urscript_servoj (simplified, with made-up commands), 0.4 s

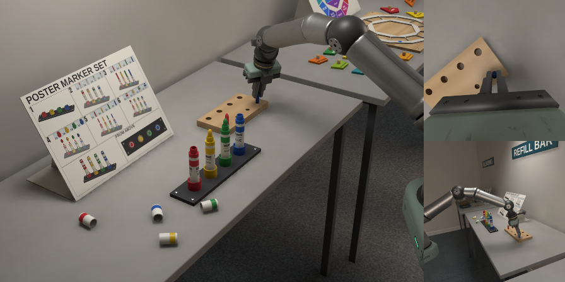R joints 35 55 -24 63 20 49 6, 524 -544 837, 13 -26 -96, -89 -45 0, 10. Torso joints 430. Base. Camera 529 1259 1712, 7 -86 -51, -100 -7 -1
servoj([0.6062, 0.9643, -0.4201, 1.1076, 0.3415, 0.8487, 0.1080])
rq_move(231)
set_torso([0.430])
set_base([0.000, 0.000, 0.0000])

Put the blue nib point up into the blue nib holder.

servoj([0.6052, 0.9340, -0.4248, 1.0934, 0.3311, 0.8914, 0.1049])
rq_move(255)
set_base([0.000, 0.000, 0.0002])
